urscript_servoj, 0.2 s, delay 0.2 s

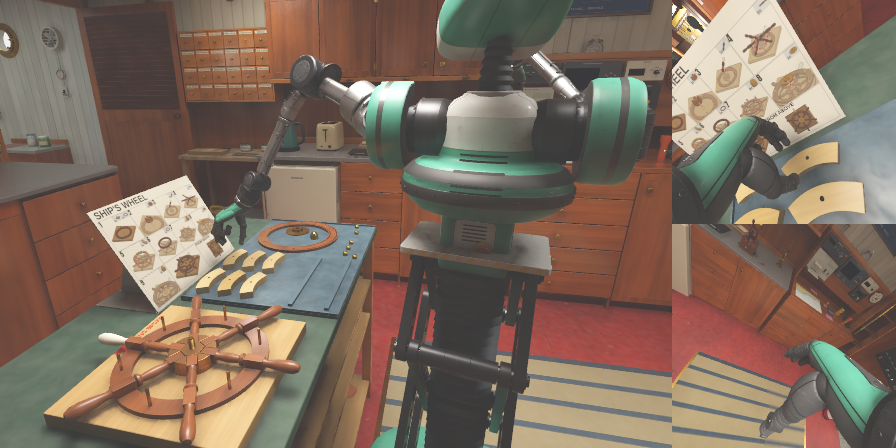R joints 91 0 -47 62 36 -101 41, 595 14 471, 0 0 -100, 100 0 0, 96, tips 15 -12 123, 21 106 124, 4 106 125, -13 107 122, -28 104 102. L joints 140 53 114 101 2 -12 -144, 35 728 91, 0 0 -100, 30 -95 0, 43, tips 15 -18 124, 24 -76 126, 6 -75 125, -10 -40 66, -21 -39 60. Torso joints 375. Base. Camera -876 -70 558, 85 40 -34, 42 -91 -2
servoj([1.5883, 0.0024, -0.8135, 1.0739, 0.6343, -1.7658, 0.7085]) # right
rq_move(0) # right
set_thumb([0.015, -0.012, 0.123]) # right
set_index([0.021, 0.106, 0.124]) # right
set_middle([0.004, 0.106, 0.125]) # right
set_ring([-0.013, 0.107, 0.122]) # right
set_little([-0.028, 0.104, 0.102]) # right
servoj([2.4352, 0.9215, 1.9826, 1.7655, 0.0408, -0.2154, -2.5079]) # left
rq_move(142) # left
set_thumb([0.015, -0.018, 0.124]) # left
set_index([0.024, -0.076, 0.126]) # left
set_middle([0.006, -0.075, 0.125]) # left
set_ring([-0.010, -0.040, 0.066]) # left
set_little([-0.021, -0.039, 0.060]) # left
set_torso([0.375])
set_base([0.000, 0.000, 0.0000])

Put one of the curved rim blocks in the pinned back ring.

servoj([1.5876, 0.0042, -0.8131, 1.0762, 0.6344, -1.7664, 0.7084]) # right
servoj([2.3952, 1.0208, 2.0542, 1.6652, -0.0258, -0.2514, -2.5472]) # left
set_index([0.024, -0.076, 0.125]) # left
set_ring([-0.010, -0.039, 0.065]) # left
set_little([-0.021, -0.038, 0.060]) # left
set_base([0.000, 0.000, 0.0001])
